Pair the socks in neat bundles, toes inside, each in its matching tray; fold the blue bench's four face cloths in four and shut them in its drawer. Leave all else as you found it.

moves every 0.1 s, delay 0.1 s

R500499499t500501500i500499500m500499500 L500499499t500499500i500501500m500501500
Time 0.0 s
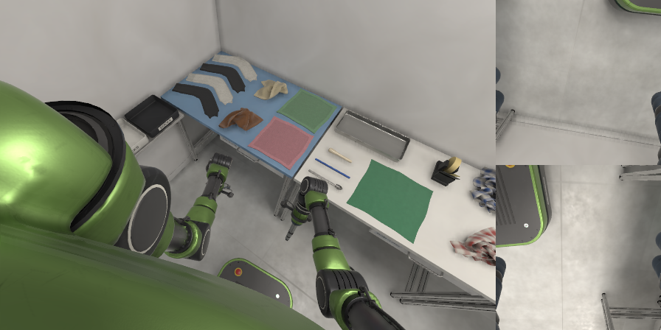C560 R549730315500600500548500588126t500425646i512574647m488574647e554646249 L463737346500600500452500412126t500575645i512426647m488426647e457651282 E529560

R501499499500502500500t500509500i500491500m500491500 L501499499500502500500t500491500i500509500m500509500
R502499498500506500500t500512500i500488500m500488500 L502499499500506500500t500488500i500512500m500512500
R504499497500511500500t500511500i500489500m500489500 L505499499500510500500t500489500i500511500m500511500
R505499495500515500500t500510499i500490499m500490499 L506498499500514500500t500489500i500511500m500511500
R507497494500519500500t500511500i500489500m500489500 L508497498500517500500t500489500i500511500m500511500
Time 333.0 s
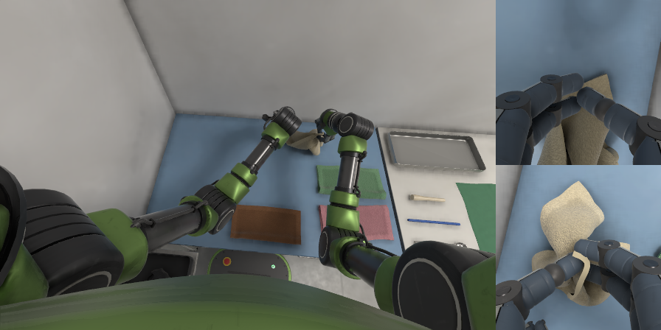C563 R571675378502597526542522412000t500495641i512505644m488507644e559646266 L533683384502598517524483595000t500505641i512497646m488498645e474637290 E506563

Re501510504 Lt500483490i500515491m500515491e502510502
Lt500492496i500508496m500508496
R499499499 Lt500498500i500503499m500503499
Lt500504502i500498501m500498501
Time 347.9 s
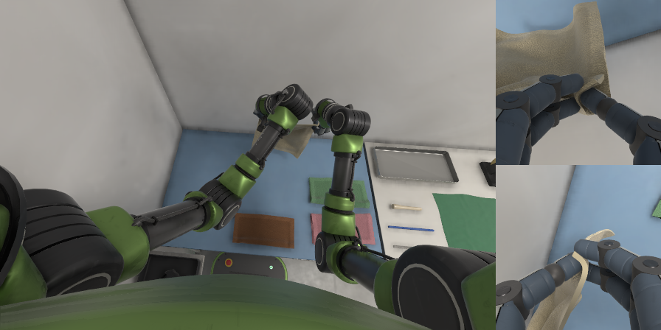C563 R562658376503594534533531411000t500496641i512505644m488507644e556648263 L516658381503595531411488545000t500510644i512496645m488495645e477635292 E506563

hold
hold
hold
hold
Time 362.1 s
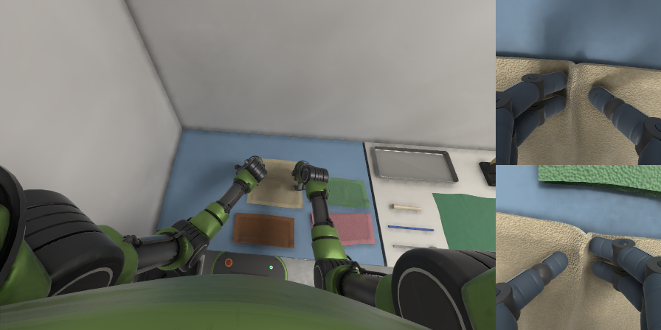C563 R556730348500600500514500401018t500483646i512517646m488518646e554651248 L506730354501600501508499600018t500517646i512482647m488482647e456649270 E506563

R500502498t500506500i500495500m500495500 Lt500494500i500505500m500505500
Rt500506500i500495500m500495500 Lt500495500m500504500
Rt500505500i500495500m500496500 Lt500494500i500504500m500505500
Rt500506500i500495500m500495500 Lt500494499i500505500m500505500
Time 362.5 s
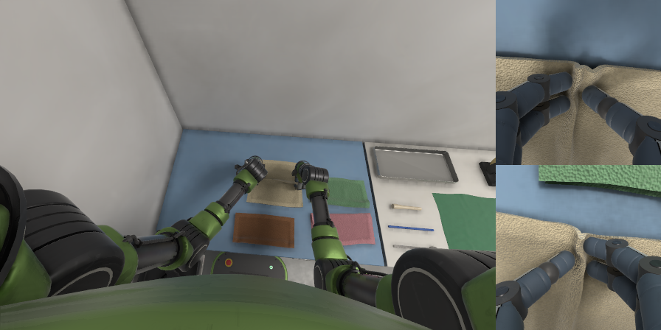C563 R556730348500600500514500401007t500489646i512512647m488513646e554651248 L506730354501600501508499600008t500512646i512486646m488486647e456649270 E506563

Rt500506500i500495500m500495500 Lt500499499m500505500
Rt500506500i500495500 Li500505500m500506500
Rt500501499i500494500m500494500 Li500501500m500506500
Ri500493499 Lm500506500
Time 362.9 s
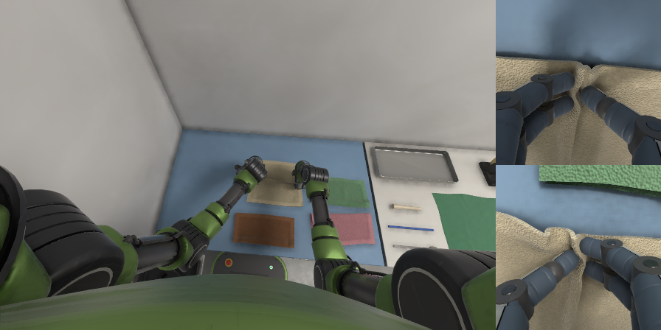C563 R556730348500600501514501401002t500492647i512510647m488511647e554651248 L506730354501600501508499600004t500511645i512489647m488490647e456649270 E506563

Ri500493499m500493499 Lm500507499
Ri500498499m500495499 Lt500499500m500504499
Rt500515493i500490495m500490495 Lt500489495i500510496m500510495
Rt500526486i500481490m500481490 Lt500477488i500519492m500518490
Rt500534478i500474485m500475485 Lt500470481i500525487m500525486
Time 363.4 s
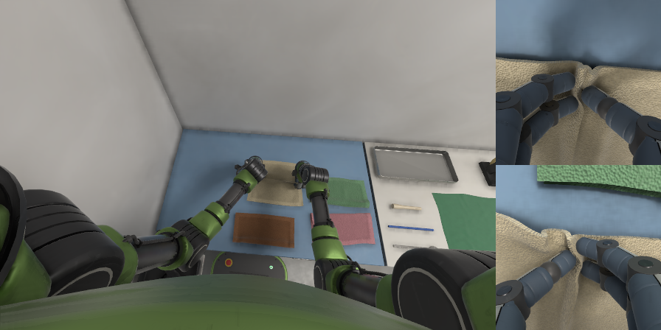C563 R556730348500600500514500401000t500490646i512506647m488508647e554651248 L506730354501600500508499600002t500511645i512490646m488494647e456649270 E506563

Rt500532479m500476486 Lm500524486
Ri500475486
Lt500473483m500523487
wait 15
R500493499 L499493499
R500484499 L499484500
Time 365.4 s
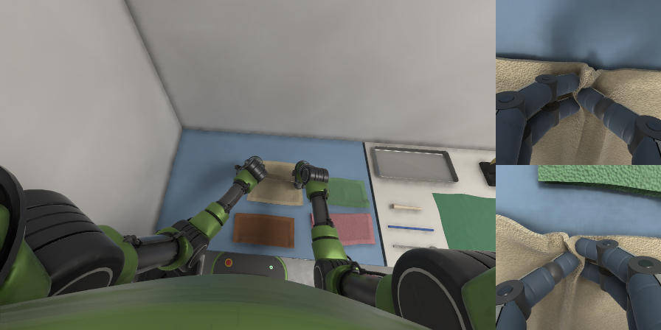C563 R556730348500600500514500401000t500492645i512506647m488507646e554651247 L506731354501600501508499600000t500508644i512493645m488495646e456649269 E506563

R500476500 L499476500
R500471501 L499472500
R500470501 L499470500
R500469502 L499469501
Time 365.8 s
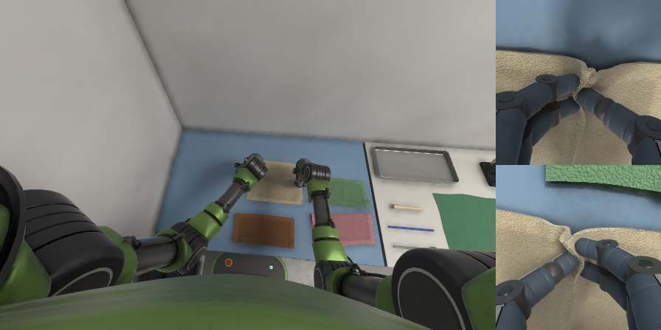C563 R556724348500600500514500401000t500492645i512506646m488507646e554651245 L506725353501600500508500600000t500508644i512493645m488495646e454649267 E506563

R500469503501500500500 L499469503501500500500
R500469505502499500500 L500469505502500500500
R501468506503499500500 L500468507
R501467508503499499500 L500467508503500500500
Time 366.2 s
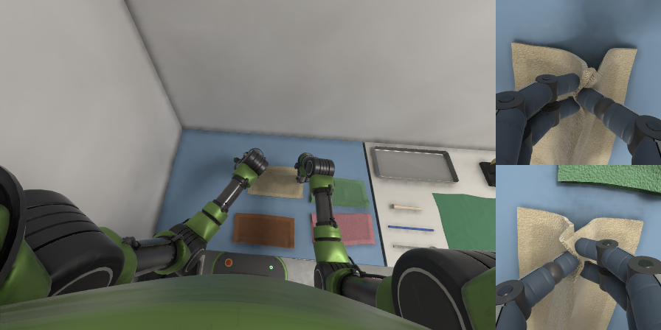C563 R556714349500600501514501401000t500492645i512506646m488507646e554651245 L506715355501600501508499600000t500508644i512493645m488495646e454649267 E506563

R501466510503499499500 L500466509503500500500
R501465512503499499500 L500466511503500500500
R501465513503499500500 L501465513503500500500
R501466514503500500500 L501466513503500500500
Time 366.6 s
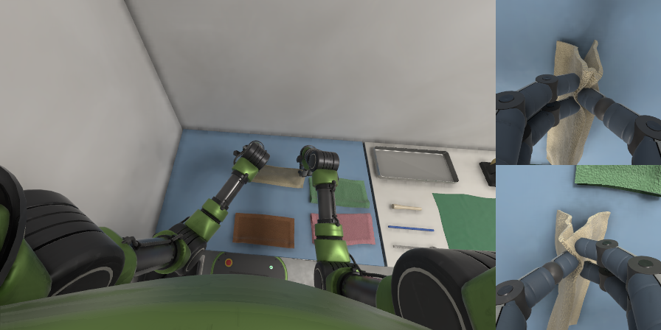C563 R556704352501600505516504401000t500492645i512506646m488507646e554651246 L506704358501600504508495600000t500508644i512493645m488495646e454649267 E506563

R501476510 L500475509
R501486505
L499495501
hold
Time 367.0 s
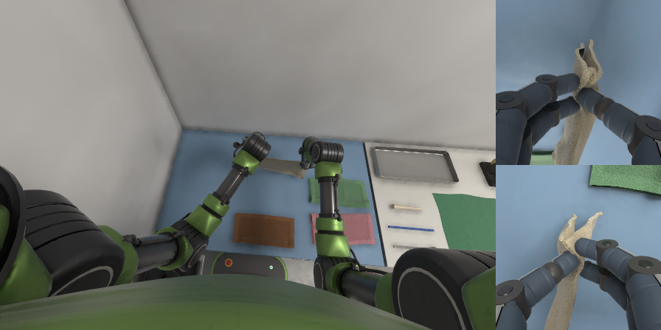C563 R557695356501600507516507401000t500492645i512506646m488507646e554650249 L506695361501600507508493599000t500508644i512493645m488495646e455649269 E506563

hold
hold
hold
hold
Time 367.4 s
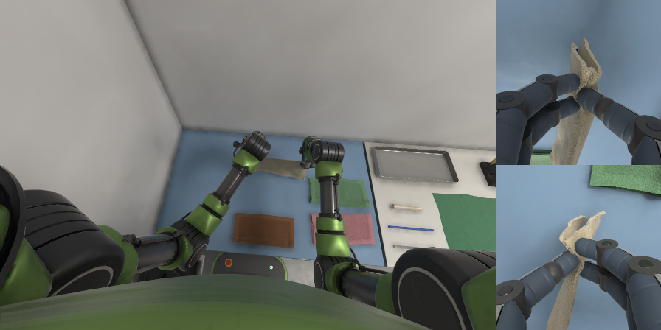C563 R557695356501600507516507401000t500492645i512506646m488507646e554650249 L506695362501600507508493599000t500508644i512493645m488495646e455649269 E506563

hold
hold
hold
hold
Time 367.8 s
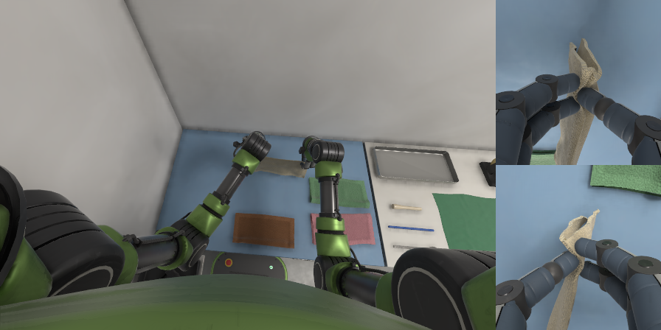C563 R557695356501600507516507401000t500492645i512506646m488507646e554650249 L506695362501600507508493599000t500508644i512493645m488495646e455649269 E506563

hold
hold
hold
hold
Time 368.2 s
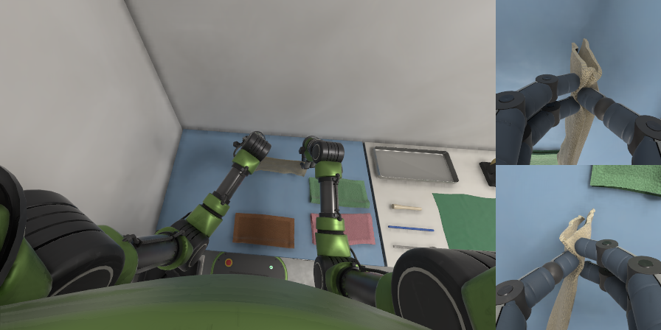C563 R557695356501600507516507401000t500492645i512506646m488507646e554650249 L506695362501600507508493599000t500508644i512493645m488495646e455649269 E506563

hold
hold
hold
hold
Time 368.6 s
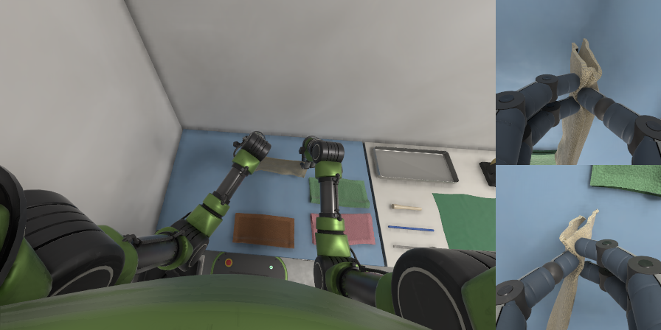C563 R557695356501600507516507401000t500492645i512506646m488507646e554650249 L506695362501600507508493599000t500508644i512493645m488495646e455649269 E506563

hold
hold
hold
hold
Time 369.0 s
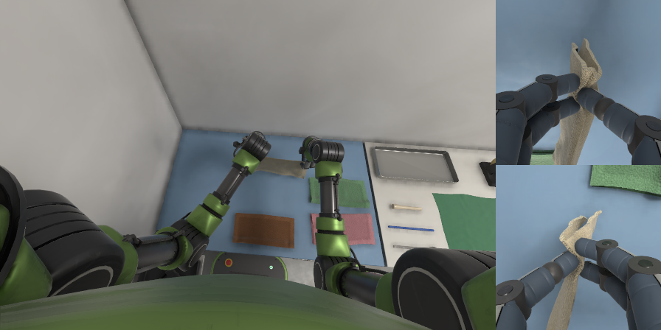C563 R557695356501600507516507401000t500492645i512506646m488507646e554650249 L506695362501600507508493599000t500508644i512493645m488495646e455649269 E506563

hold
hold
hold
hold
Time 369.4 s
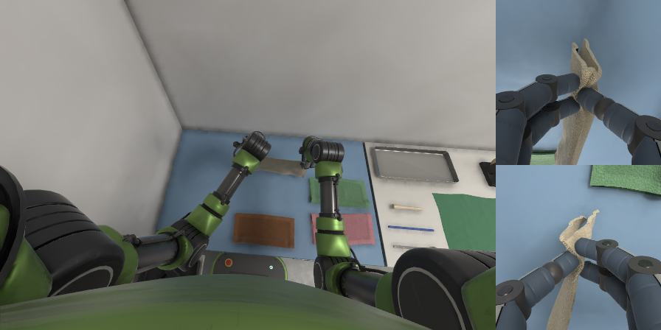C563 R557695356501600507516507401000t500492645i512506646m488507646e554650249 L506695362501600507508493599000t500508644i512493645m488495646e455649269 E506563

hold
hold
hold
hold
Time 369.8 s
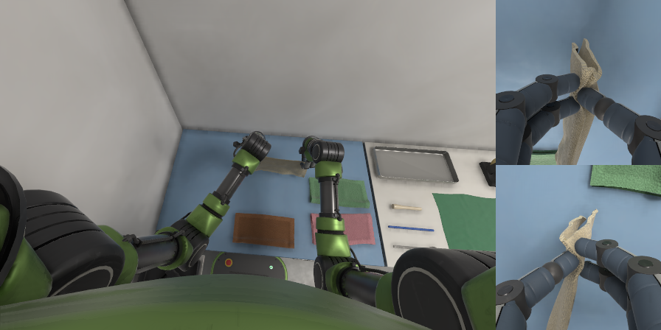C563 R557695356501600507516507401000t500492645i512506646m488507646e554650249 L506695362501600507508493599000t500508644i512493645m488495646e455649269 E506563

hold
R499505499503500500500 L499505498503500500500
R499511498506500499500 L499511497506500499500
R499517496508500499500 L499517495508500499500
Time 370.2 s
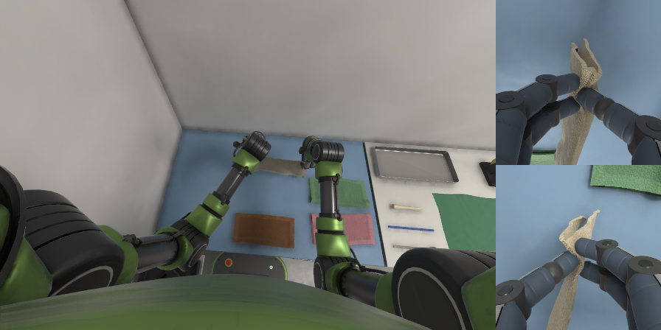C563 R557695356501600508516507401000t500492645i512506646m488507646e554650249 L506695362501600508508492599000t500508644i512493645m488495646e455649269 E506563

R499519494509500499500 L499520493509500499500
R499522488509500499500 L499523488510500499500
R498526481509500499500 L498526481510500499500
R497529471509500499500 L497529471511500499500
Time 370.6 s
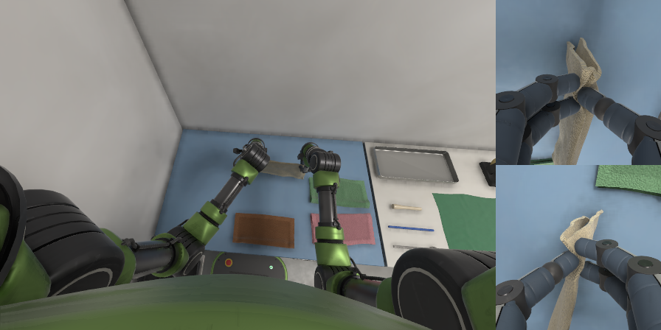C563 R557701355502599517516516403000t500492645i512505646m488507646e554651242 L506701360502599517508483598000t500508644i512493645m488495646e452650264 E506563

R496531463509500499500 L496531462511500499500
R496531457509500499500 L495531456510500499500i500521489
R495530454508500499500 L495530455510500499500
R496529455508499499500 L495529456510500499500
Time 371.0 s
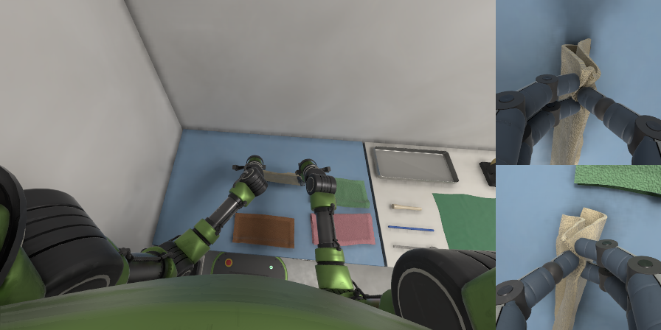C563 R556711345503596526516526405000t500492645i512505646m488507646e553650228 L505711350503596528508471596000t500508644i512493645m488496646e445651254 E506563

R496527457508499499500 L495528458511500499500
R496525461508499499500 L496525461511500499500
R496522465508499499500 L496522465510500498500
R497518471506499499500 L497518471509501498500
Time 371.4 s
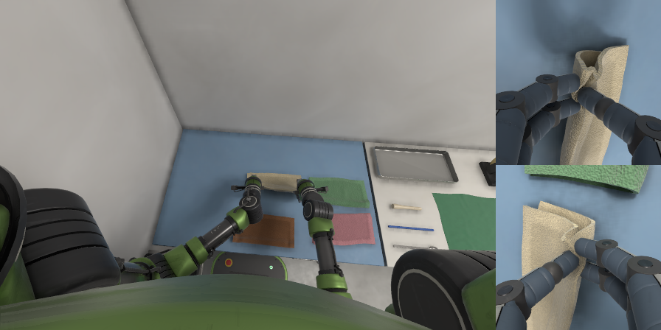C563 R554720332504594535517534407000t500492645i512505646m488506646e553646214 L504720337503592540507460592000t500508644i512493645m488496646e436650247 E506563

R499514477505500499500 L497514477507500499500
R499510483504500499500 L499510484506500499500
R499507488 L499508488504500500500
R499505493502500500500 L499505493503500500500
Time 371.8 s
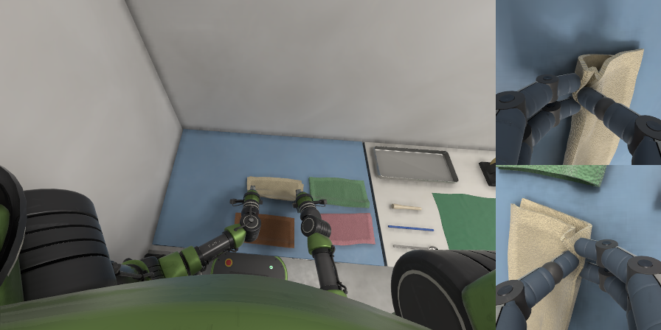C563 R554725324504591541518540410000t500492645i512505646m488506646e554644208 L503726329505588548507452587000t500508644i512494645m488496646e432650246 E506563

hold
hold
hold
hold
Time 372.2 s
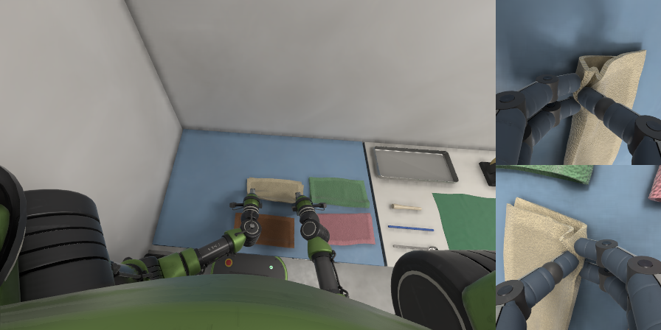C563 R553727322504591542518541411000t500492645i512505646m488506646e554644206 L503727327505586550507450586000t500508644i512494645m488496646e431650247 E506563

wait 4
R501500500
hold
hold
hold
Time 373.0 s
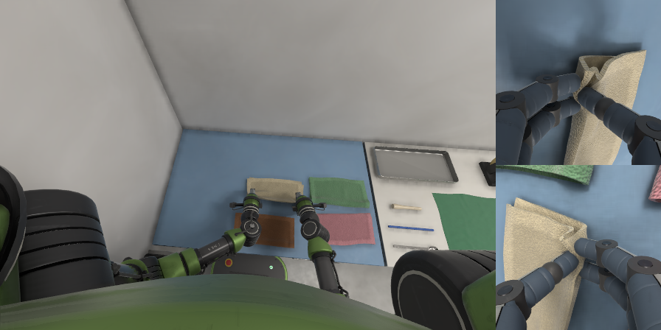C563 R554727322504591542518541411000t500492645i512505646m488506646e554644206 L503727327505587550507450586000t500508644i512494645m488496646e431650247 E506563

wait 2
Rt500528482i500479488m500480489 Lt500476485i500517490m500519489
Rt500512492i500493495m500494496 Lt500491494i500505496m500505495
Rt500493499i500510499m500509500 Lt500508500i500490500m500489500
Rt500486501i500516501m500515501 Lt500515502i500485502m500483501
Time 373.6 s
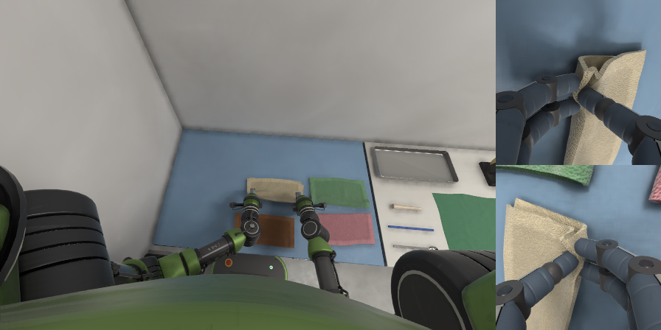C563 R554727322504591542518541411000t500491645i512506646m488507645e554644206 L503727327505586550507450586000t500508643i512492645m488495645e431650247 E506563

Rt500484501i500518501m500516501 Lt500517503i500485502m500482502
Rt500489501i500512501m500511501 Lt500510502i500491501m500489501
Rt500496500i500504500m500504500 Lt500503501i500497501m500496501
hold
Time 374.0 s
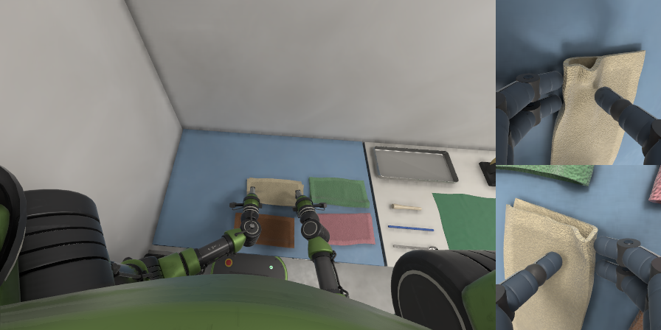C563 R554727322504590542518541411029t500476645i512523646m488523646e554644206 L503727327505586550507450586028t500523645i512478646m488478646e431650247 E506563

Rt500501500m500499500 Lt500499500m500501500
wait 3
R499499499 L500498499
R499497497 L500497497
R499494495 L499495495
R499491494 L499492493
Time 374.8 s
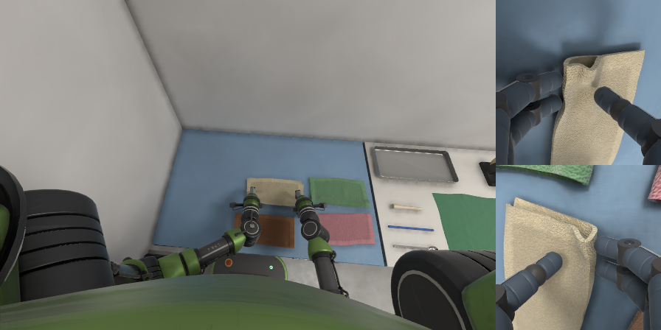C563 R554726322504590542518541411028t500477645i512522646m488522646e554643206 L503726327505586550507450586027t500523646i512478647m488478647e431649246 E506563

R499488494499499500500 L499488493498500499500
R499484494496498500500 L499484494496498499500
R499479496495497499500 L499479496494497499500
R500474496493497499500 L499474497493497499500
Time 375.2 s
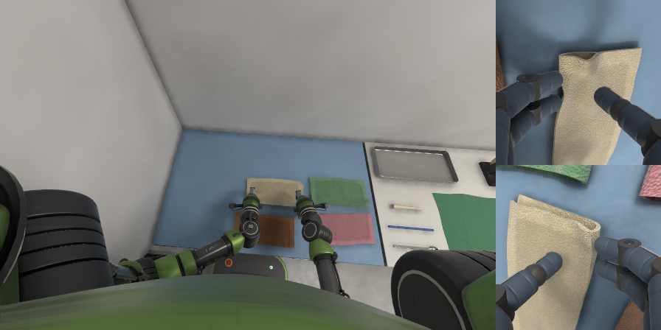C563 R553722320504591541520539410028t500477645i512522646m488522646e553642204 L503722325505588548506452587027t500523646i512478647m488478647e429649246 E506563

R500468496493497499500 L500468498492497499500
R501463497492497499500 L500463498491497499500
R501467498494497499500 L500466498493497499500
R501478499
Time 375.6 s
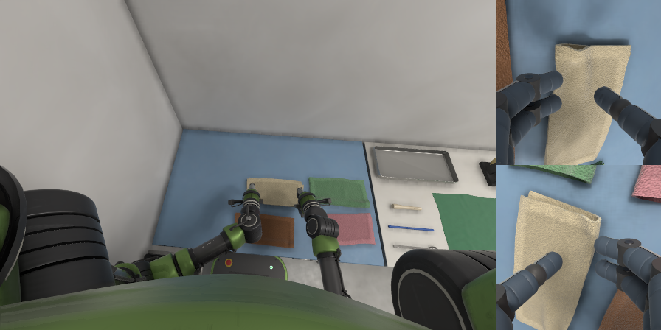C563 R553712319503594533523532408028t500477645i512522646m488522646e553641201 L503712324505592540502460592027t500523646i512478647m488478647e427649244 E506563

R500490499498499500500 L499490499498499500500
hold
hold
hold
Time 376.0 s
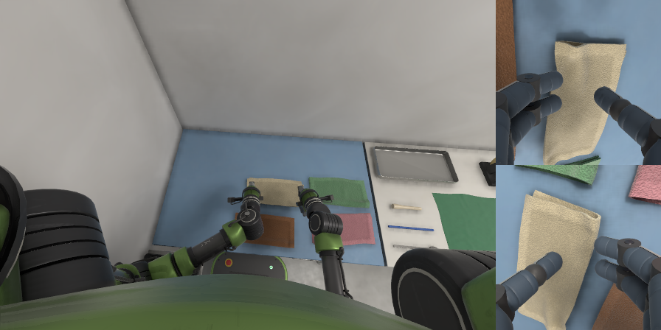C563 R553708319503595531525529408028t500477645i512522646m488522646e552641201 L502708324504593537501463593027t500523646i512478647m488478647e427648244 E506563

hold
hold
L501500500
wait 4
B496498500
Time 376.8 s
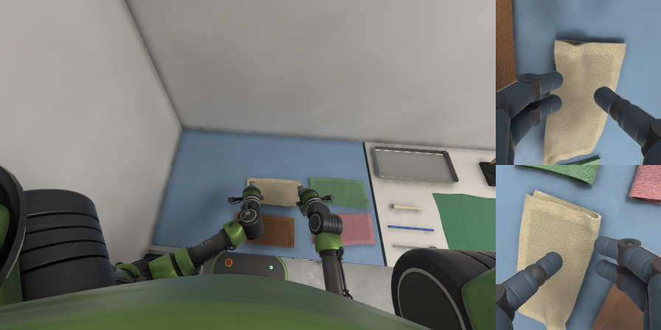C563 R553708319503595531525529408028t500477645i512522646m488522646e552641201 L503708324504593537500463593027t500523646i512478647m488478647e427649244 E506563

B489494500
B481490500
B474486500
B466482500
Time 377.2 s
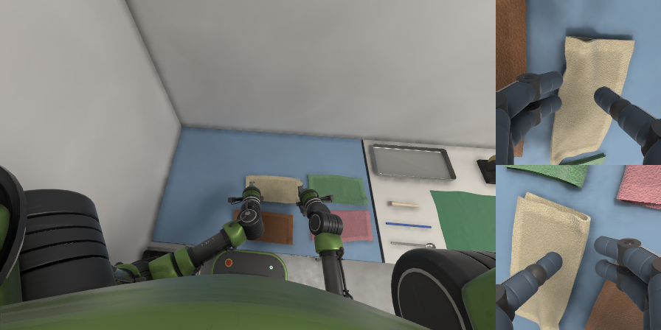C563 R554708318503595531525529408028t500477645i512522646m488522646e552641201 L503709323504593537500463593027t500523646i512478647m488478647e427648243 E506563

B459478500
B454475500
B449473500
B445471501
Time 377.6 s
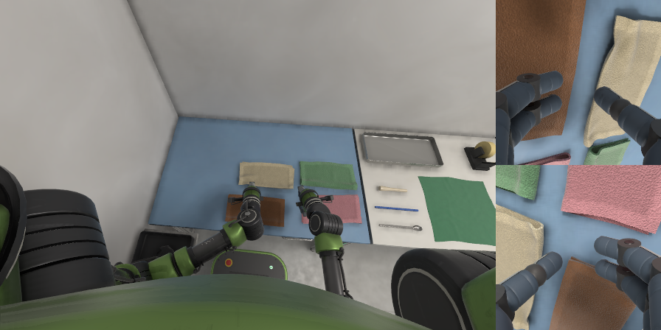C563 R553708318503595531525529408028t500477645i512522646m488522646e551641203 L503708323504593537500463593027t500523646i512478647m488478647e426649246 E506563

B441469501
B439467500
B437466500
B437466500
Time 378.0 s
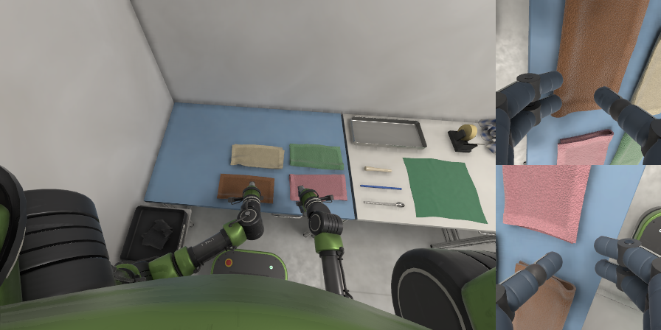C563 R553708318503595531525529408028t500477645i512522646m488522646e551641204 L503708324504593537500463593027t500523646i512478647m488478647e426649247 E506563

B437467500
B439467500
B441468501
B445470501
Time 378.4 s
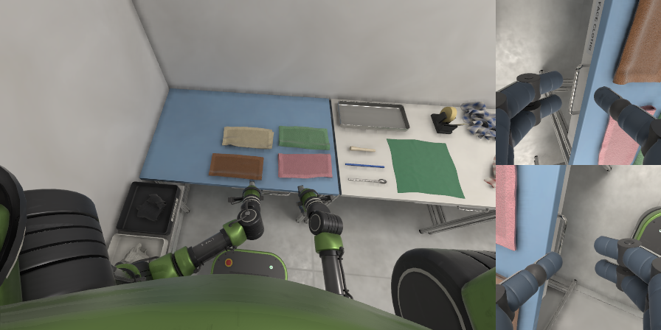C563 R553708319503595531525529408028t500477645i512522646m488522646e551641205 L503708324504593537500462593027t500523646i512478647m488478647e426649248 E506563

B449473500
B454476500
B460479500
B467482500
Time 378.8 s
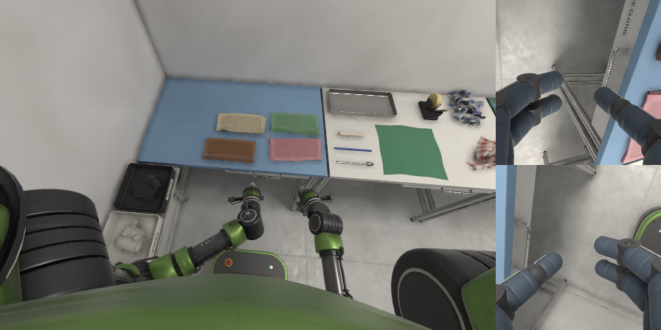C563 R553708319503595531525530408028t500477645i512522646m488522646e551641204 L503708324504593538500462593027t500523646i512478647m488478647e426649247 E506563

B473486500
B481490500
B489494500
hold
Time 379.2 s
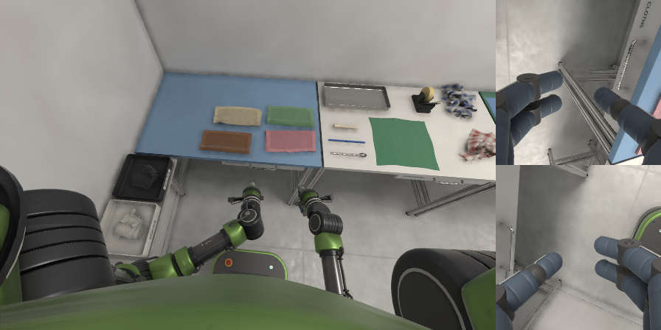C563 R553708319503595531525530408028t500477645i512522646m488522646e551641203 L503708324504593538500462593027t500523646i512478647m488478647e426649246 E506563

hold
hold
hold
hold
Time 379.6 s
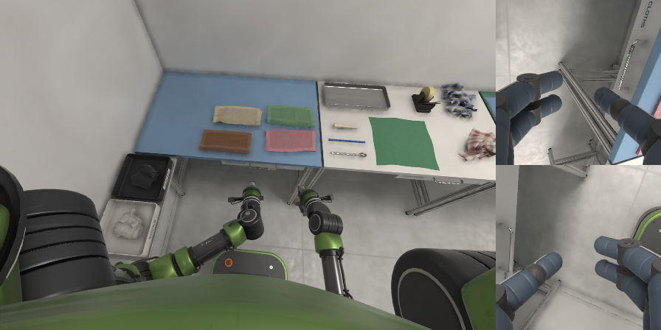C563 R553708318503595531525529408028t500477645i512522646m488522646e552641200 L503709323504593537500463593027t500523646i512478647m488478647e427649243 E506563

hold
R500499499501497498500t500493500i500506500m500506500 L497497500500498500500t500506500i500495500m500495500
R499500500502493496500t500492500i500508500m500508500 L493496503499496499500t500508500i500492500m500492500
R499500501502488493500 L488493507498493498500
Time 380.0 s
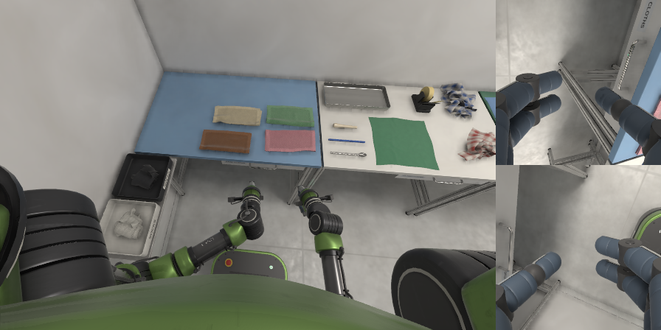C563 R553708319503595532526530408033t500474645i512524646m488524647e552641202 L502708324504593537500463593032t500525646i512476647m488476647e427649244 E506563

R499500502503484491500 L485491508498491497500t500504500
R498500502504481490500 L482489510498490497500
R497500503504479489500 L481489510497489497500
R496500503505479488500 L481488511497488497500
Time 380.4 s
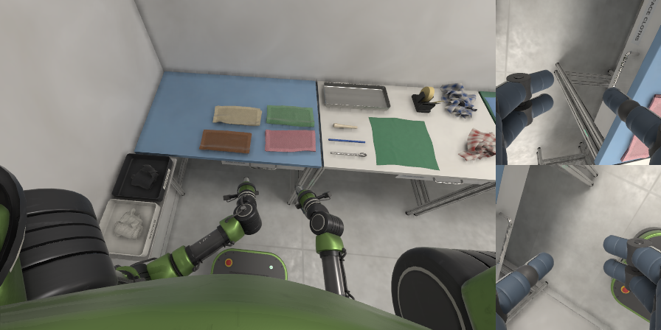C563 R553708319507593535545529416043t500469645i512530646m488530646e551641201 L498705327503594535489465593043t500531646i512470647m488470647e427648242 E506563

R496500504505478488500 L481488511497488497500
R496500505505478488500 L482488511497488497500
R495500505505478488500 L481489511497488497500
R495500506504478488500 L482489512497488497500
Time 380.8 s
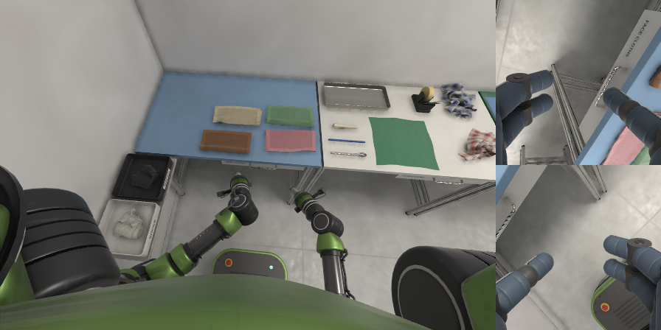C563 R552708321510590542568525431044t500469645i512530646m488530646e550641202 L491702330502595532476469592043t500531646i512470647m488470647e428648241 E506563

R494501505504478488500 L482489512497488497500
R494501506504478488500 L483489511497488497500
R493501506505478488500 L484488511498488497500
R493501507505478488500 L484489511498488497500
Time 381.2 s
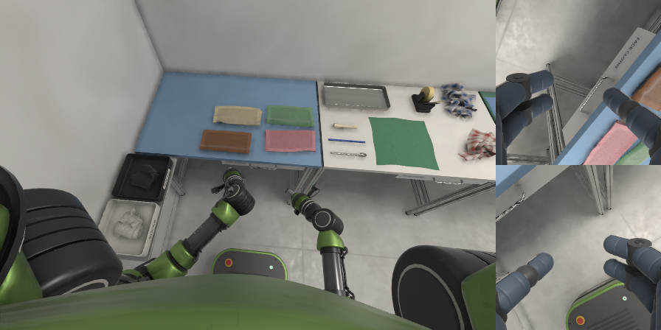C563 R550709323511586549586517451044t500469645i512530646m488530646e550642204 L486698334502596529462474589043t500531646i512470647m488470647e431649240 E506563

R493501507505478488500 L485489512497488497500
R493501507504478488500 L485489512497487497500
R493501507504478488500 L486489512497488497500
R493501507504478488500 L487489511497488497500
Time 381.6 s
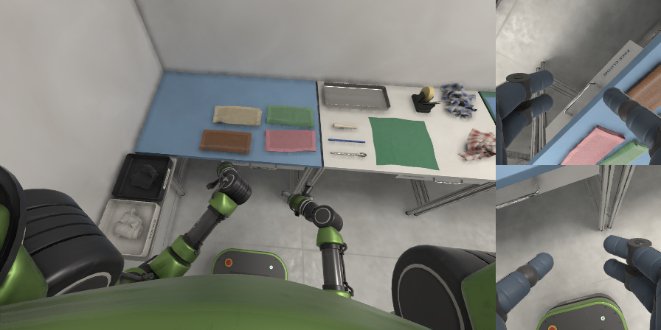C563 R548709326509582556597506475044t500469645i512530646m488530646e550643206 L481695338502597526449478583043t500531646i512470647m488470647e434649242 E506563

R493501508505479487500 L487490511497488497500
R492502508505482485500 L488490511497488497500
R491502508506485482500 L489490512497488497500
R490503508506487480500 L490490511497487497500
